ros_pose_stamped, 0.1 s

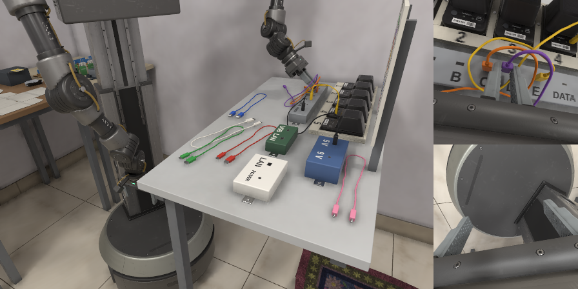R 130 -71 506, -20 6 -98, -76 -64 11, 110. L 309 639 874, 63 36 -69, 50 -87 0, 15. Base. Camera 1084 -253 1239, -76 43 -48, 51 86 -4
right_pose: {position: {x: 0.1299, y: -0.0706, z: 0.5058}, orientation: {x: 0.900, y: -0.424, z: -0.103, w: 0.013}}
right_gripper: {position: 0.1100}
left_pose: {position: {x: 0.3090, y: 0.6387, z: 0.8738}, orientation: {x: -0.888, y: -0.236, z: -0.381, w: 0.101}}
left_gripper: {position: 0.0148}
base: {forward: 0.0000, left: 0.0000, turn_left: 0.000}

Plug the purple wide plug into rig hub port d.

right_pose: {position: {x: 0.1301, y: -0.0707, z: 0.5058}, orientation: {x: 0.900, y: -0.424, z: -0.103, w: 0.013}}
left_pose: {position: {x: 0.3095, y: 0.6376, z: 0.8676}, orientation: {x: -0.888, y: -0.236, z: -0.381, w: 0.101}}
left_gripper: {position: 0.0000}
